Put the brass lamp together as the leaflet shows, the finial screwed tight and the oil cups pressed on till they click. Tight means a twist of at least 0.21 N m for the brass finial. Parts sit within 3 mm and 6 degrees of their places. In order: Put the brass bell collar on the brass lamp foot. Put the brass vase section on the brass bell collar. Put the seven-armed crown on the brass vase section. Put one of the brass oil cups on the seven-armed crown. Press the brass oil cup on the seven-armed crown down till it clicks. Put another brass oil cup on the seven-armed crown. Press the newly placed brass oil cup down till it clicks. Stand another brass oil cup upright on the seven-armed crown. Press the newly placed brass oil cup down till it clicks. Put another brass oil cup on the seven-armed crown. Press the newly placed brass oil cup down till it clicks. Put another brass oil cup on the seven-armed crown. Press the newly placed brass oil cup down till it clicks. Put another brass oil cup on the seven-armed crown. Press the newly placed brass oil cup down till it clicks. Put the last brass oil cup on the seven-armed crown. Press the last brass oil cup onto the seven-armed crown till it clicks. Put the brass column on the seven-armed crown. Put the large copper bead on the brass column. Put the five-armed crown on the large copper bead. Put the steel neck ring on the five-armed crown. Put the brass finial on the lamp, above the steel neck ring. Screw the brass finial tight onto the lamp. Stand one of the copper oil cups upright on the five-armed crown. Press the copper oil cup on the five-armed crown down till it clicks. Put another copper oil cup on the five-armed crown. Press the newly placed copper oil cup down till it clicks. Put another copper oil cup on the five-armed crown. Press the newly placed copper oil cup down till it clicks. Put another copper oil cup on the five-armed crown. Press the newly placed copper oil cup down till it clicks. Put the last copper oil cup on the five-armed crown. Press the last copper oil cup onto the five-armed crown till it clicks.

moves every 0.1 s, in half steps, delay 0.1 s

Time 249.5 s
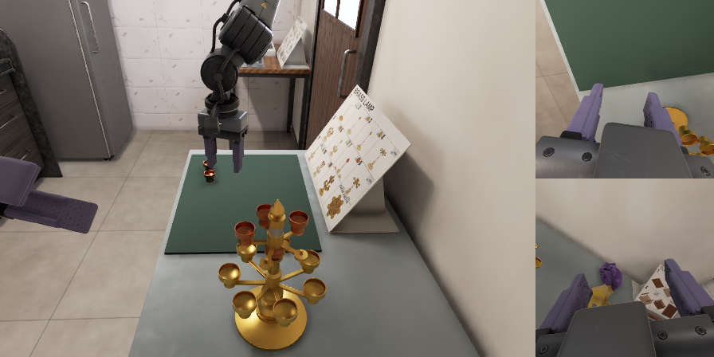C533 R460538301598517491508421439094e322528338 L474599416500600501596500472052e504488473

L466544586
L466546586
L463546587
L465546587
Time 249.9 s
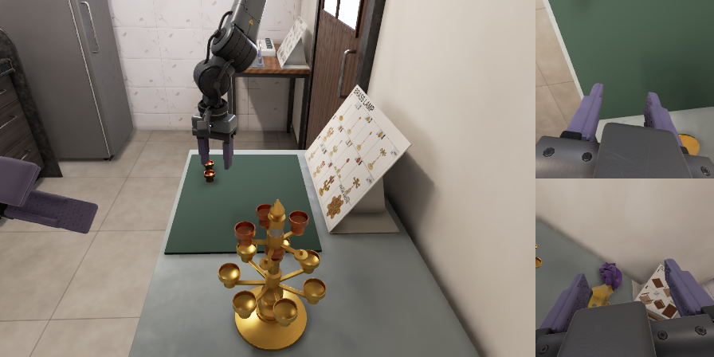C533 R460538301598517491508421439094e322528338 L466609435500600501596501472052e495488486

L466546586
L467546584
L466544581e469508527
L470540572498500499500
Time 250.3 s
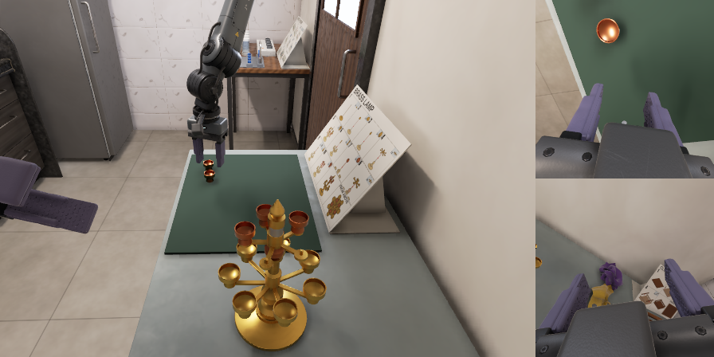C533 R460538301598517491508421439094e322529338 L459620454500600501596500472052e489489493

L475534561
L486526538
L492518521
L497510507
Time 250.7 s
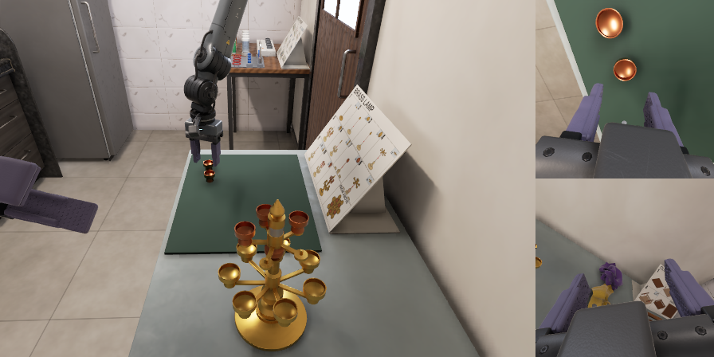C533 R460538301598517491508421439094e322529338 L455626464500600500596500472052e486491494

L499502502
hold
hold
L503522508
L505542513
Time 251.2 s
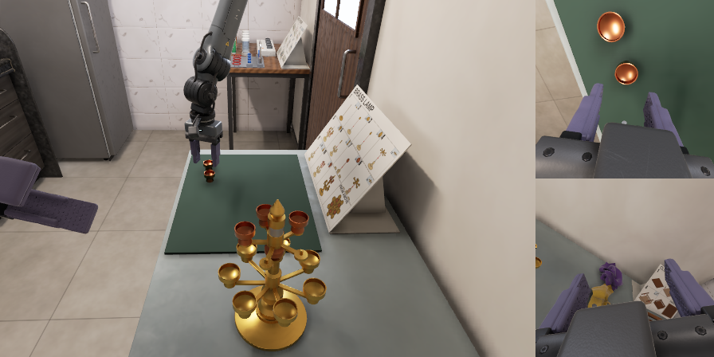C533 R460538301598517491508421439094e322529338 L455626464500600500596500472052e486493493

L503552512
L504552511
L502540505
L501524503
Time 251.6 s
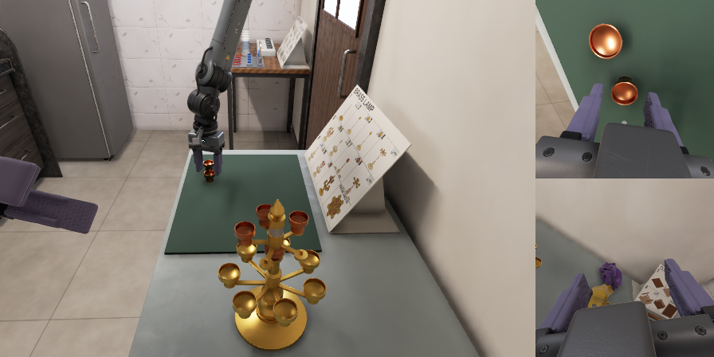C533 R460539301598517491508421439094e322529338 L456638467500600500596500472052e485501489

hold
L500502500
L501500498500500500471
hold
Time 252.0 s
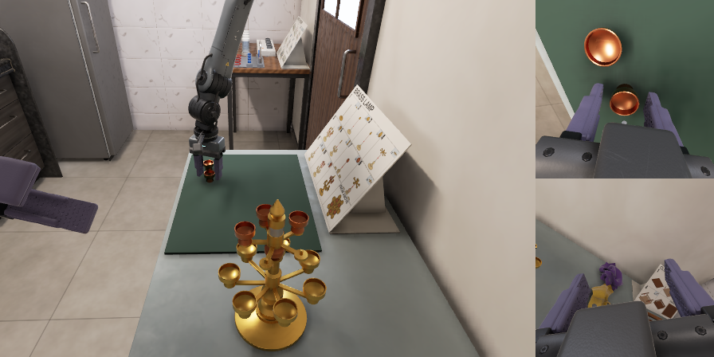C533 R460538301598517491508421439094e322529338 L456640467500600500596500472052e485502488

hold
hold
hold
hold
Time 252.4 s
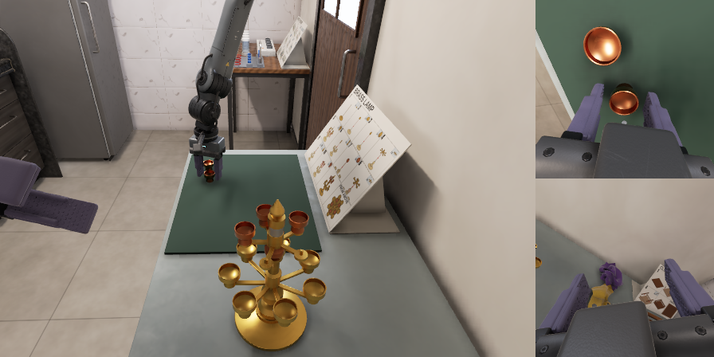C533 R460538301598517491508421439094e322529338 L456640467500600500596500472036e485502488

hold
hold
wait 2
L501486494
L503470484
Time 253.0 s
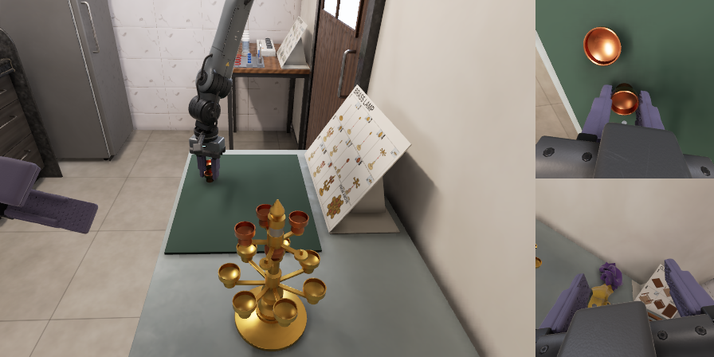C533 R460539301598517491508421439094e322529338 L456639467500600500596500472032e485501488

L508462460
L511458430
L514454411
L516452406
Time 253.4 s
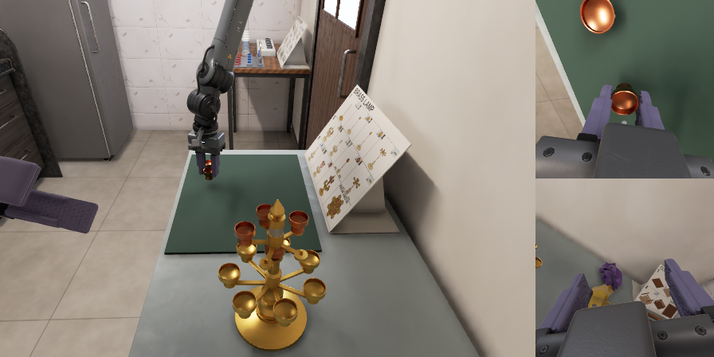C533 R460538301598517491508421439094e322529338 L457630455500600500596500472032e488497488

L516452406e526496473
L514452405
L515452403
L514452405
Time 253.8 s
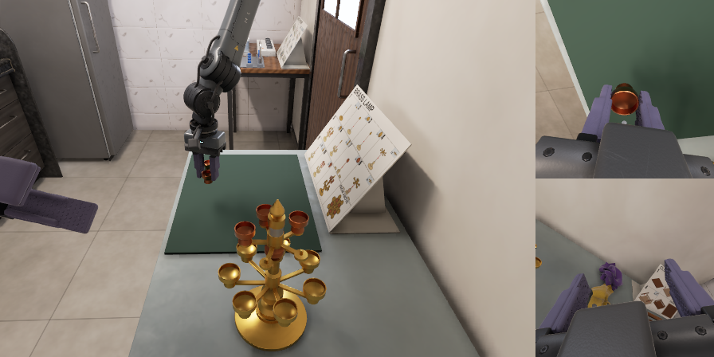C533 R460538301598517491508421439094e322528338 L461620434500600500596500472032e494497482

L515452403
L515452403
L514452405
L516454406
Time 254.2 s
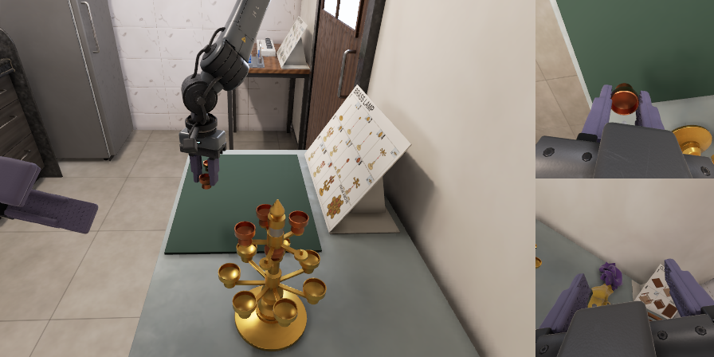C533 R460539301598517491508421439094e322528338 L464609413500600499596500472032e500500468

L519454405e531510406
L519454405
L521454404
L521454404
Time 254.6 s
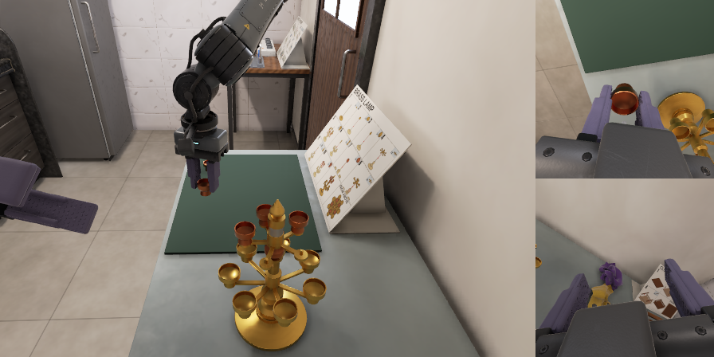C533 R460538301598517491508421439094e322529338 L469597389500600500596500472032e506501448

L525454406e526466399
L530456406e529442392
L534456405e523436400
L537458409e513442413
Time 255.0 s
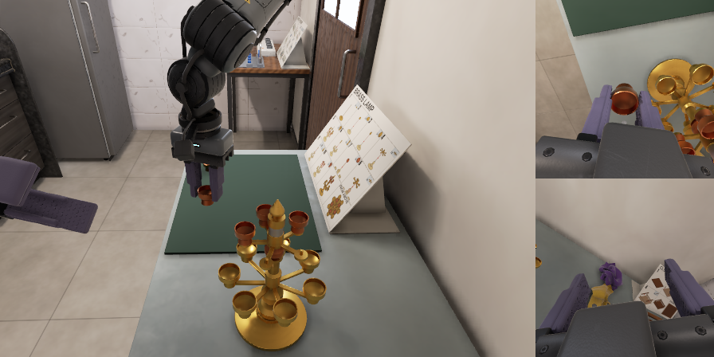C533 R460538301598517491508421439094e322528338 L474588370500600500596500472032e511491425

L545460411e508442424
L554464415e501446432
L567474424e498460448
L578482435
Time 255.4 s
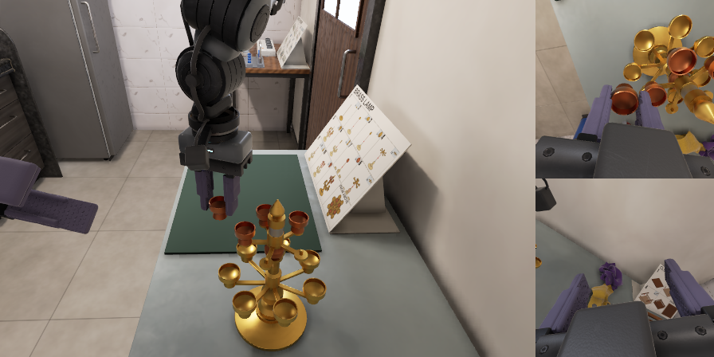C533 R460538301598517491508421439094e322529338 L485580350500600500596500472032e511480410

L572492448
L560498458
L539508474
L519512487
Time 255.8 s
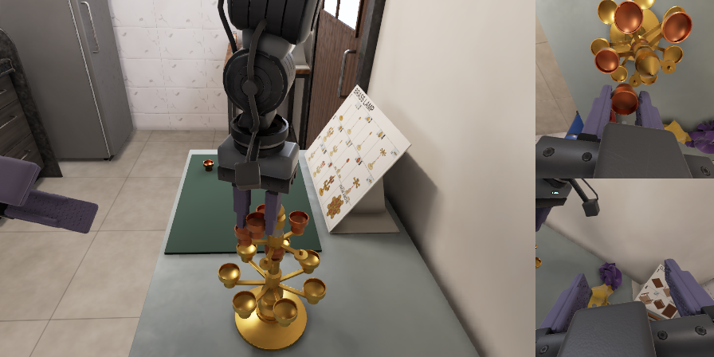C533 R460538301598517491508421439094e322529338 L499579339500600500596500472032e510478404

L506510496
hold
hold
L500518500
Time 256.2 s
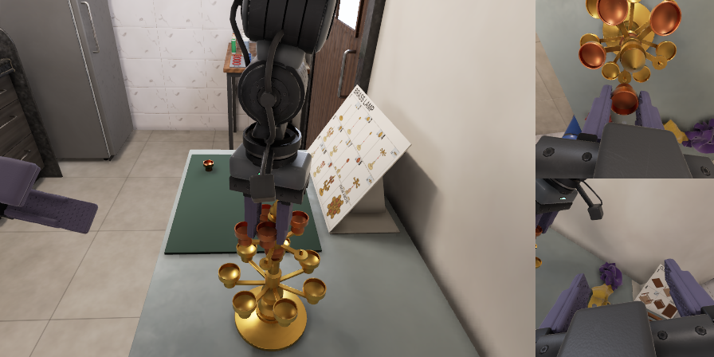C533 R460538301598517491508421439094e322529338 L501580339500600500596500472032e509479404

L500536500
L498540499
L500534500
L502526501
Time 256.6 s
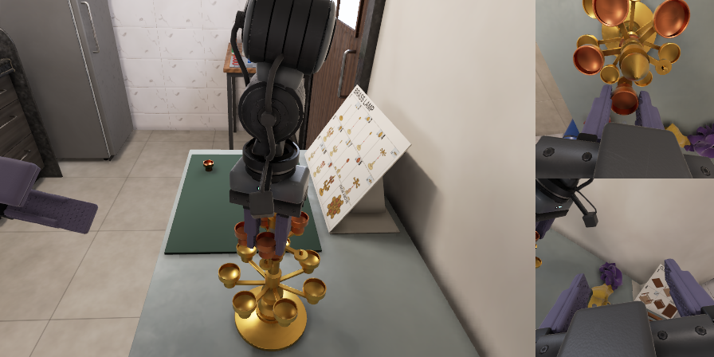C533 R460539301598517491508421439094e322529338 L501587338500600500596500472032e507483402

L500516500
hold
L500502500
hold
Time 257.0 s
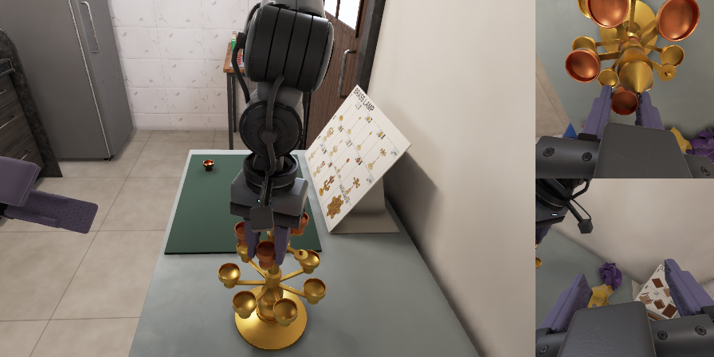C533 R460539301598517491508421439094e322529338 L501590338500600500596500472032e507485402

hold
L500502500500500500510
L500502500500500500509
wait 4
L500490500
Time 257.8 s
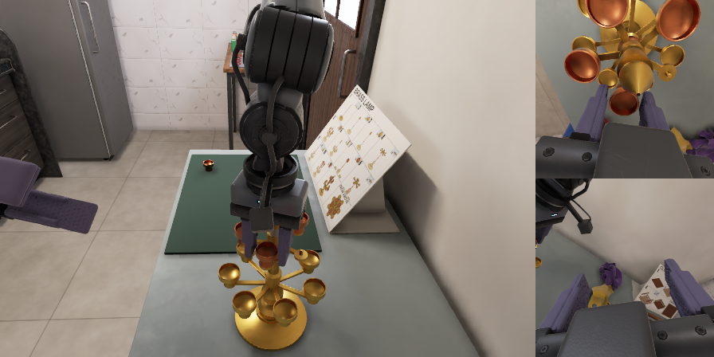C533 R460538301598517491508421439094e322529338 L501591338500600500596500472041e507485402

L500474500
L500470500
L500482500
hold
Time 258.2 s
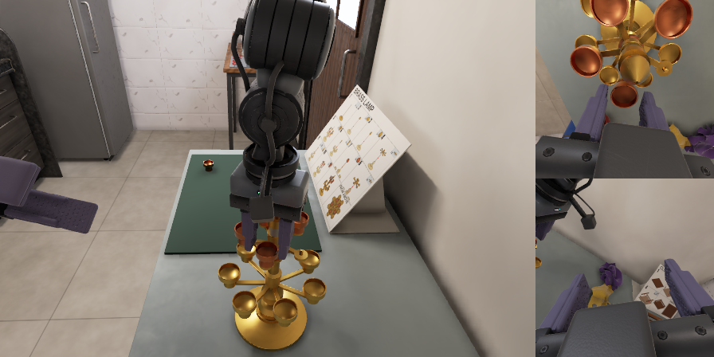C533 R460538301598517491508421439094e322529338 L501586338500600500596500472041e508482403

hold
L502500501500500500476
hold
hold
hold
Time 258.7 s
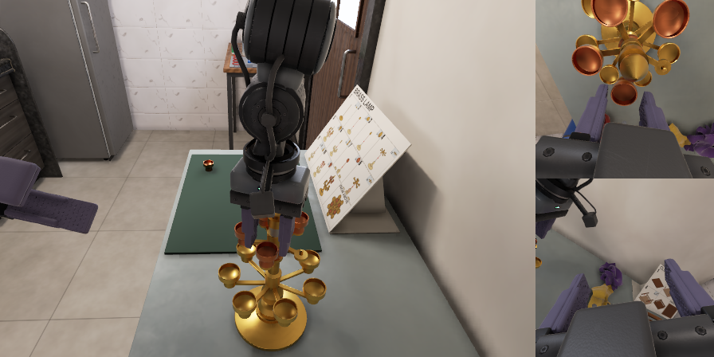C533 R460538301598517491508421439094e322529338 L501586338500600500596500472038e508482403

hold
hold
L500502500
L500512500
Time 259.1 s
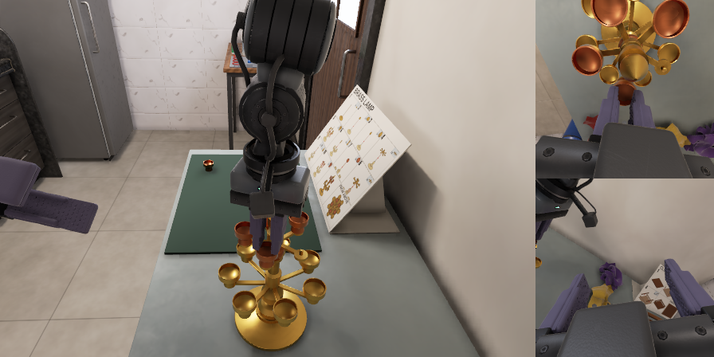C533 R460538301598517491508421439094e322529338 L501586338500600500596500472017e508482403

L500520500
L497520501
L498520499
L497522501
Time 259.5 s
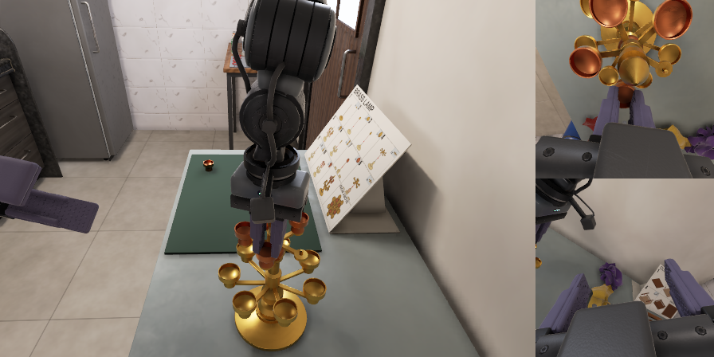C533 R460539301598517491508421439094e322529338 L501587338500600500596500472017e507483402

hold
hold
L497504501
L495486502500500500535
L479476508
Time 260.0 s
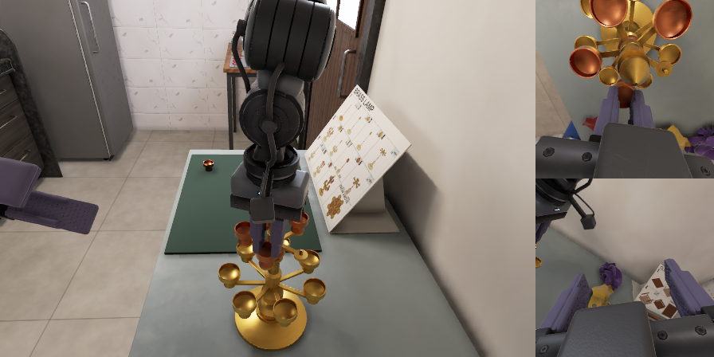C533 R460539301598517491508421439094e322529338 L500586339500600500596500472017e508483403

L460476514500498500500
L440482524500496500500
L428486530500496500500
L433496548500496500500
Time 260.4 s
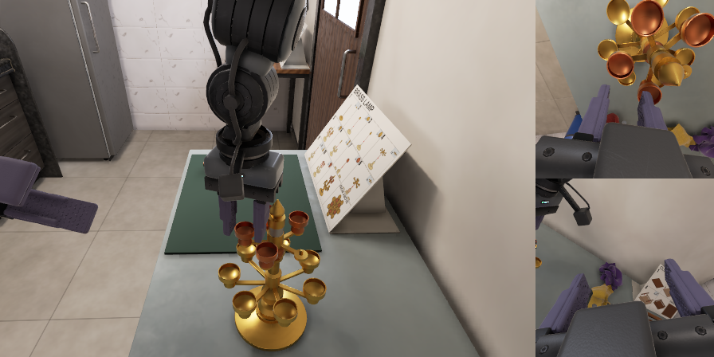C533 R460538301598517491508421439094e322529338 L488582344500600500597500474051e509482407

L440506565500496500500
L449514580500494500500
L455520589502494501500
L463524595502494501500
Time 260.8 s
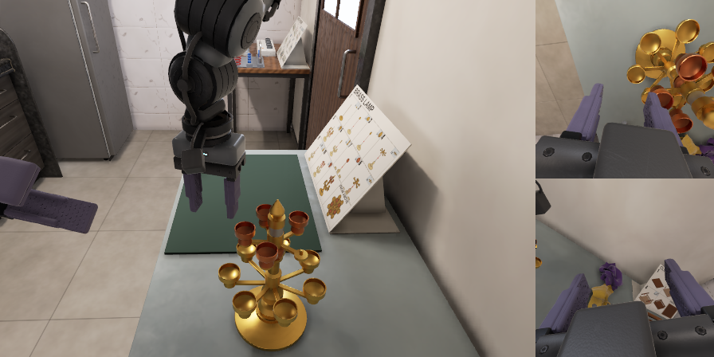C533 R460538301598517491508421439094e322529338 L476584361500600500598500478052e512486418

L470526596499494502500
L473528598500492500500
L474528596500492500500
L476528597500494500500
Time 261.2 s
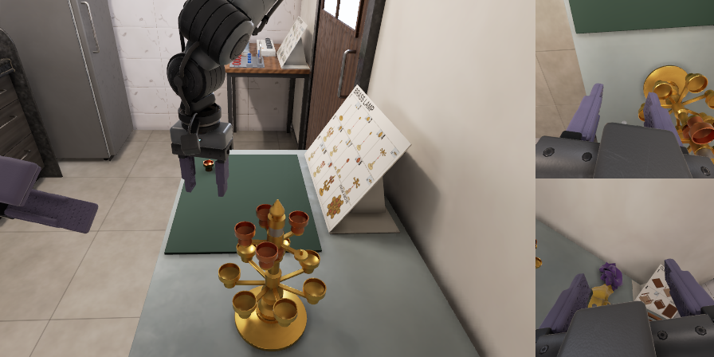C533 R460538301598517491508421439094e322529338 L470591385500600500599500484052e512490435

L479528601502492501500e492506582
L479528599502490501500e488502585
L480530597500492500500e481502595
L480530597500492500500e477498600
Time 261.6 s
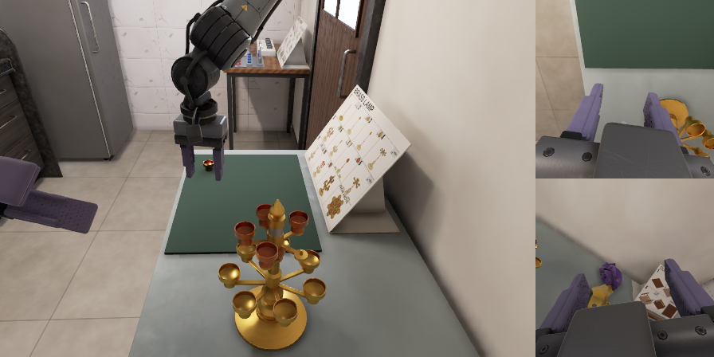C533 R460538301598517491508421439094e322528338 L466597405500600500599500490052e510491455

L482530598500490500500e470492605
L484530599500490500500e452494614
L484530599500490500500e446488614
L482532598498488499500e440482602
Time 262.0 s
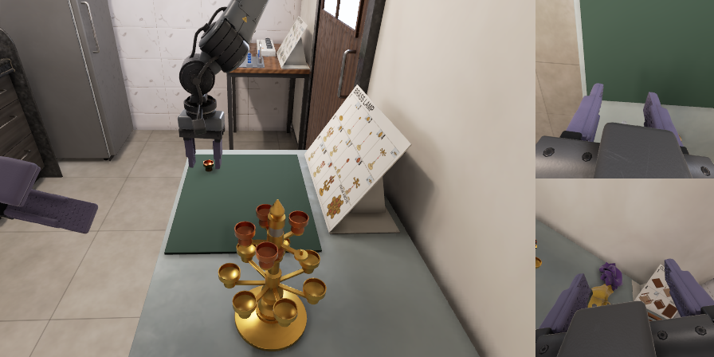C533 R460539301598517491508421439094e322529338 L462604427500600501600500498052e500489478

L485532597498488499500e443478588
L484532599500488500500e445478573
L483532596499488502500
L482534598498488499500
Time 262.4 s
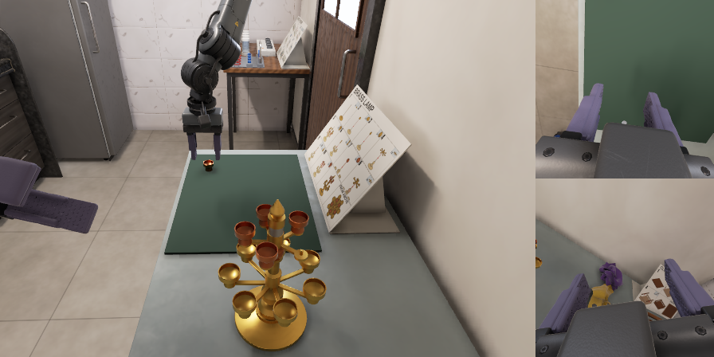C533 R460538301598517491508421439094e322528338 L458611449499600501600501507052e489485495

L485534597498486499500e466488535
L483536596500486500500e468494529
L485536592500486500500e480502515
L486536580500488500500e486510507
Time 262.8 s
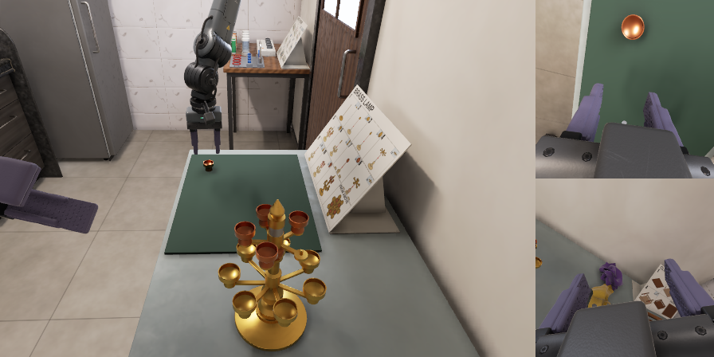C533 R460538301598517491508421439094e322528338 L455619470500600500598500518052e483483501

L490534564500490500500e484516506
L490528540500492500500
L495522520
hold
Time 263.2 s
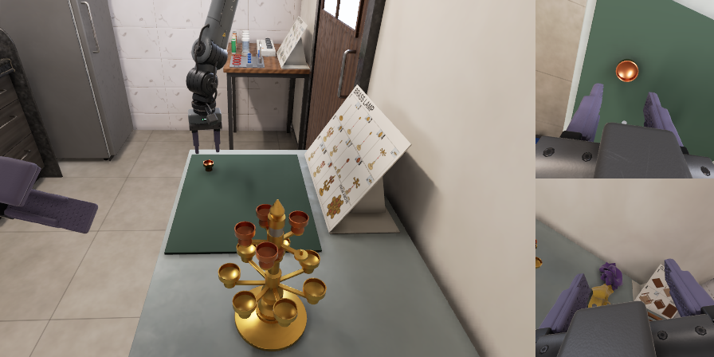C533 R460538301598517491508421439094e322529338 L453626480500600500597500523052e480487501

L499502502
hold
hold
L499522506500498500500
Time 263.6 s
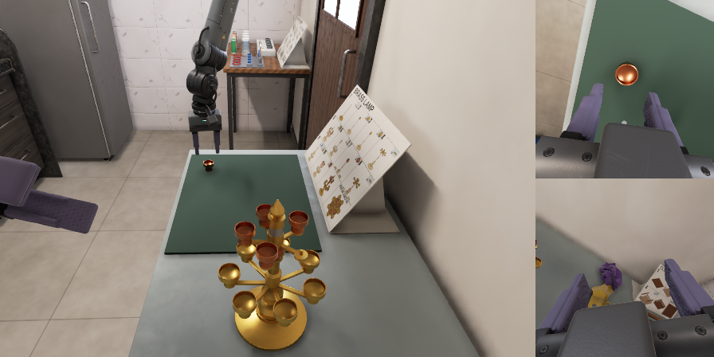C533 R460538301598517491508421439094e322529338 L453626480500600500597500523052e480487501

L498544513
L497554512
L497552510
L499540506
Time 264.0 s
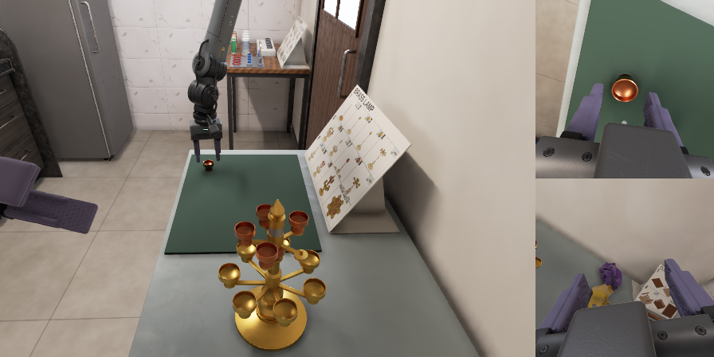C533 R460538301598517491508421439094e322529338 L452638483500600500597500524052e480496496

L499524502
L500510500
hold
hold
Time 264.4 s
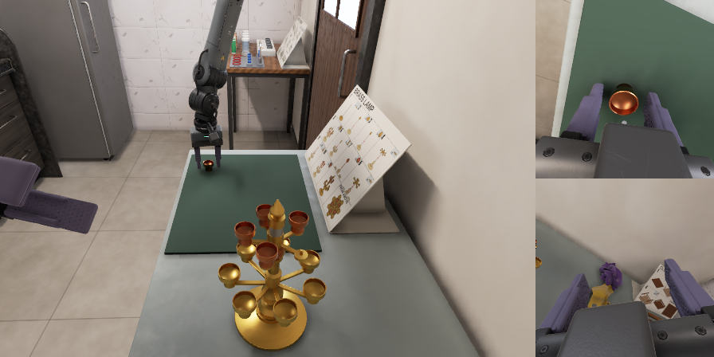C533 R460538301598517491508421439094e322529338 L452640483500600500597500524052e479499495

L500500500500500500471
hold
hold
hold
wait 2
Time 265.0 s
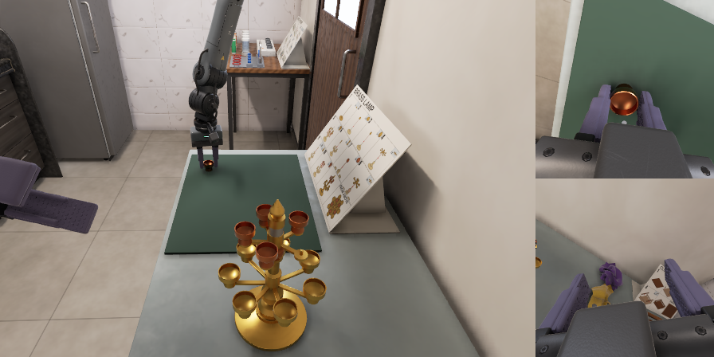C533 R460538301598517491508421439094e322529338 L452640483500600500597500524032e479499495

hold
hold
L503486495
L508472484
L523464462
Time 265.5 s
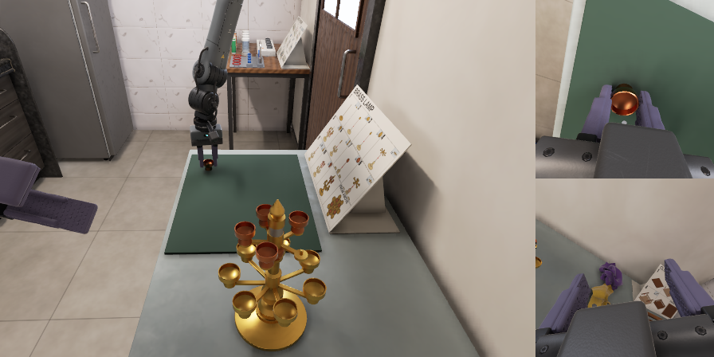C533 R460538301598517491508421439094e322529338 L453637482500600500597500524032e480497496

L535460435
L545456420
L548454414
L547456411
